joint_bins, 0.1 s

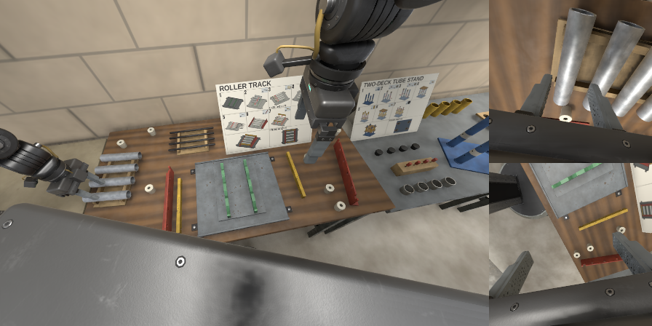R joints 145 9 -116 122 -47 38 -75, 382 -67 397, 0 0 -100, 99 17 0, 110. L joints 44 98 -75 107 -54 8 24, 277 584 88, 5 -21 -98, 97 26 -1, 50. Torso joints 824. Base. Head 10 57. Camera 119 13 666, 53 10 -84, 18 -98 0

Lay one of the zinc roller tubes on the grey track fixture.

128 128 128 128 129 128 166 255 128 127 128 126 128 128 127 116 128 128 128 128 128 128
